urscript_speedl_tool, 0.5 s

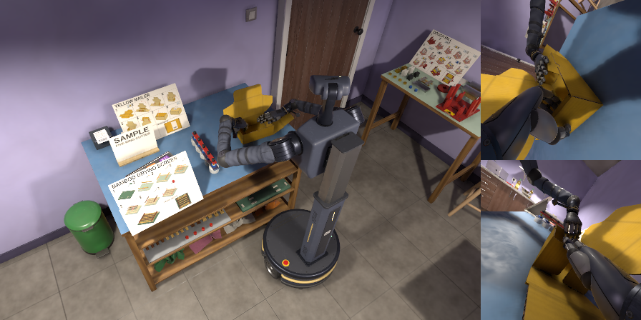R 196 1561 1726, -44 86 -28, -80 -51 -33, 28, tips 50 106 74, 27 143 97, 4 154 102, -18 145 97, -40 120 89. L -3 1522 1641, -9 93 37, -91 7 -41, 37, tips 16 -26 124, 21 -77 125, 4 -77 125, -13 -73 122, -28 -75 109. Base. Camera 2397, 0 74 67, 100 0 0

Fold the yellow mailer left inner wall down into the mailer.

speedl(in_tool([-0.007, 0.015, -0.023, -0.04, -0.06, -0.04]), a=5) # right
rq_move(178) # right
set_thumb([0.002, -0.001, 0.000]) # right
set_index([0.000, 0.000, 0.000]) # right
set_middle([0.000, 0.000, 0.000]) # right
set_ring([0.000, 0.000, 0.000]) # right
set_little([0.002, 0.005, -0.005]) # right
speedl(in_tool([0.001, -0.001, 0.000, 0.00, 0.00, 0.00]), a=5) # left
rq_move(206) # left
set_thumb([-0.002, -0.005, -0.001]) # left
set_index([0.000, 0.002, 0.001]) # left
set_middle([0.000, 0.003, 0.001]) # left
set_ring([0.000, 0.002, 0.000]) # left
set_little([0.000, 0.002, 0.000]) # left
set_base([0.000, 0.000, 0.000])
